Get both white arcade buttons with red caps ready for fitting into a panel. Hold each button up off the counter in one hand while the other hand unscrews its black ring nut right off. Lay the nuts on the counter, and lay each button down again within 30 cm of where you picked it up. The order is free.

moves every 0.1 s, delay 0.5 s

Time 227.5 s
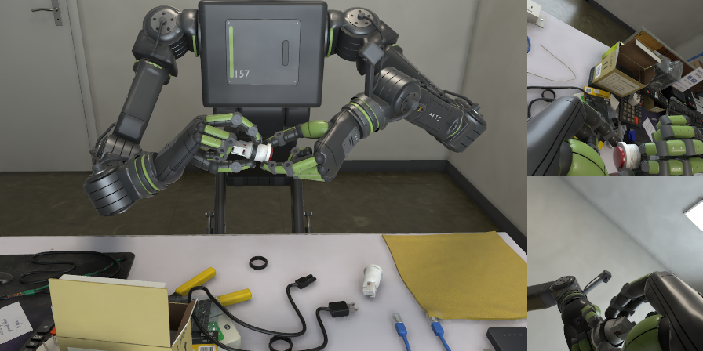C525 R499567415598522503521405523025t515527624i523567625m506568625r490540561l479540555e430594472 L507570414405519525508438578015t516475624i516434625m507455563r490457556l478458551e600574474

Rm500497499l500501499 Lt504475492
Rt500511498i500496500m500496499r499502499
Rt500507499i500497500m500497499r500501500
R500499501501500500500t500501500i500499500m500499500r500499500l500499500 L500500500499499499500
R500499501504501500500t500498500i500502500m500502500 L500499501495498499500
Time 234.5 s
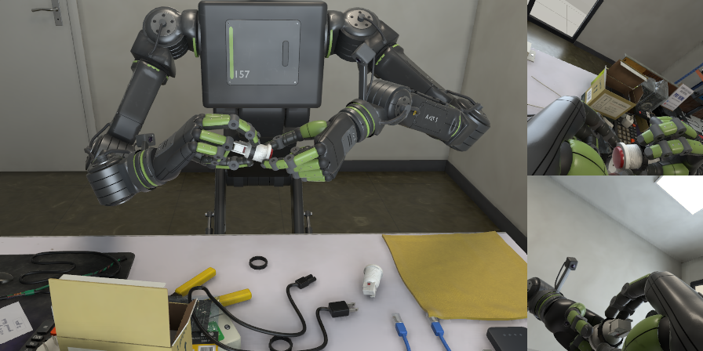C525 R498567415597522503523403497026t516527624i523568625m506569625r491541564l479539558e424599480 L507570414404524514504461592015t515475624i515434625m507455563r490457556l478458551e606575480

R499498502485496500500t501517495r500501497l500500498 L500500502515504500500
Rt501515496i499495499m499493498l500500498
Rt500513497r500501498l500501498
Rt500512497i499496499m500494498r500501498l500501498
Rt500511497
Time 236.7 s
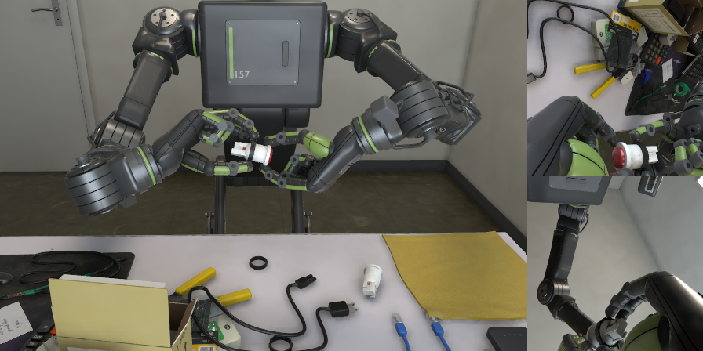C525 R498567415597522503516423562036t516521624i524572625m507573625r490543556l478542551e431589467 L507570414408503540517413545015t515475624i515434625m507455563r490457556l478458551e598570470

R500499501545511500500r500499503 L499497505455490500500
R501498501542510501500l501500502 L499498505457491500500
R500498501531508501500 L499500504469493500500
R499499501514504500500 L499501502486496500500
Rl500500501
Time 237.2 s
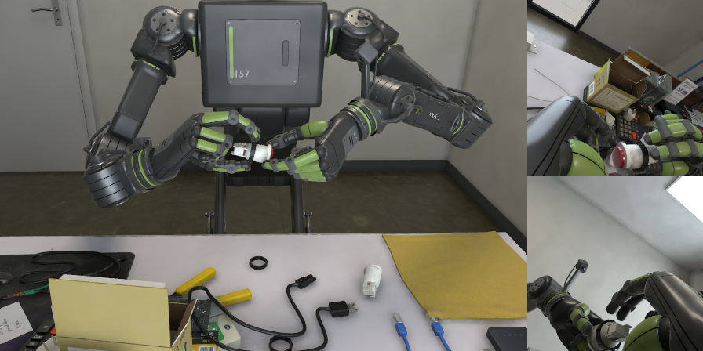C525 R498567415597523504523409466041t515518624i524575625m507575625r490541563l478540556e416600486 L508570415404528500497491600015t515475624i515434625m507455563r490457556l478458551e608582487

L501500499500499501500
hold
hold
hold
hold
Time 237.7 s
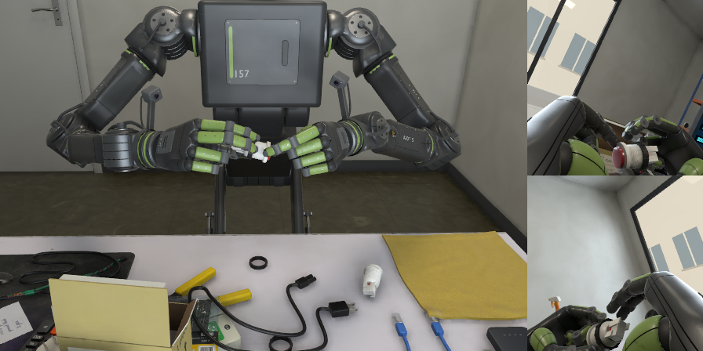C525 R498566415597522504517440422042t515518624i524576625m507575625r490540566l479540559e400590488 L507569415406523474486543589015t515475624i515434625m507455563r490457556l478458551e601596497

R501499502
Lt501475492
hold
hold
Rt500505500i500496500m500495500
hold
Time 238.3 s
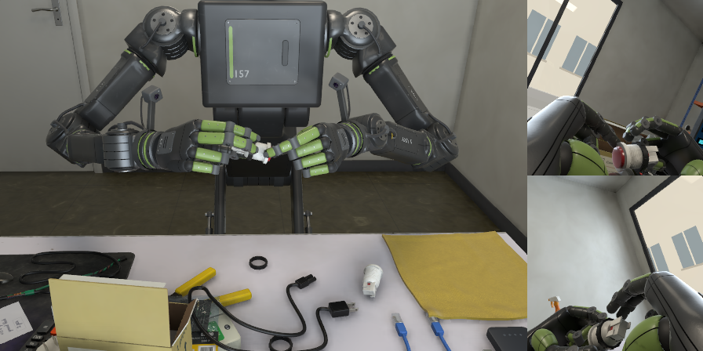C525 R498566415597522504517440422042t515518624i524576625m507575625r490540566l478540559e400590488 L507569415406523474485543589015t515475624i515434625m507455563r490457556l478458551e601597497

Ri500496500m500495500
Rt500504500i500497500m500495500
Ri500496500m500495500
Rt500499500m499500500
Ri500497501m500501500
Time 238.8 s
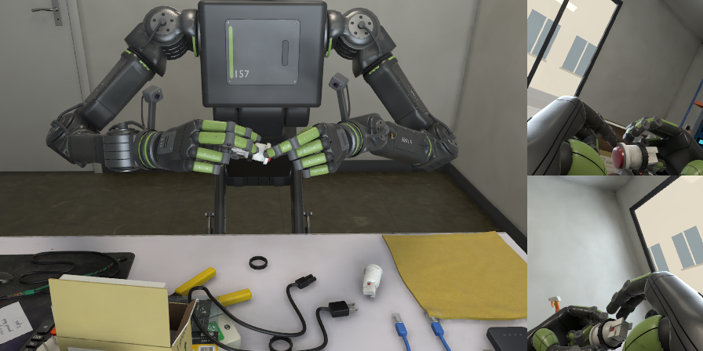C525 R498566416597522504517440422035t515522624i524573625m507571625r490540566l478540559e400590488 L507570415406523474485543589015t514475624i515434625m507455563r490457556l478458551e600597497

Ri500497501
Ri500495500
hold
Rt500505499m500498499r500500499
Rr500500497l501500498
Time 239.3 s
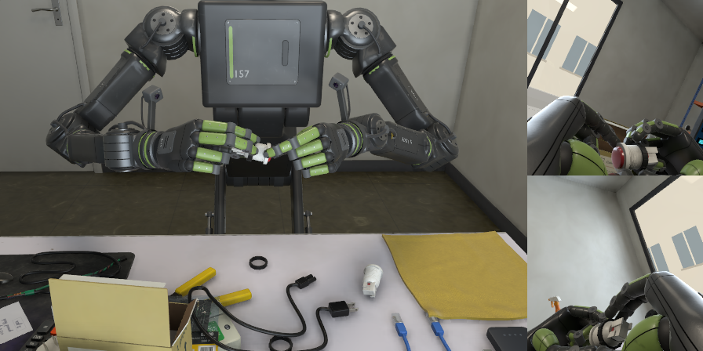C525 R498566415597522504517440422031t515522624i524568625m506569625r490540566l478540559e400590488 L507569415406522474485543589015t514475624i515434625m507455563r490457556l478458551e600597497

Rm500497499
Rr500500497l500500498 Lt504475492
Ri499497499r500501498l500500498
Rr500501498
hold
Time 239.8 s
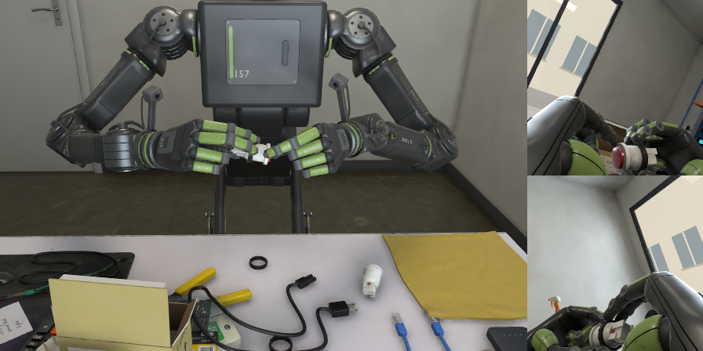C525 R498566415597522504517440422028t515523624i524565626m506568625r490540565l478540559e400590488 L507570415406523474486543589015t514475624i515434625m507455563r490457556l478458551e601597497

hold
R499499501499500500500 L500498501501501500500
R498499501495499500500 L500498501504502501500
R499499501485497500500 L501499500515503501500
R499499501474494499500 L501499498526505500500
